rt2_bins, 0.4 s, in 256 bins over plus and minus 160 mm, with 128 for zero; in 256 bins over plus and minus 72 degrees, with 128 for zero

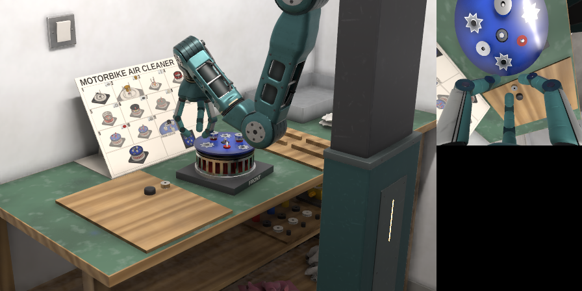R 409 -11 952, 0 -1 -100, -51 86 0, 37, tips 0 -27 152, 24 14 153, -23 13 152. Base. Camera -730 1197 1541, 62 -70 -36, -75 -66 0

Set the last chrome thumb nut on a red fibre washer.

0 143 178 82 128 128 114 191 128 128 128 128 128 128 128 128 128 128 128 128
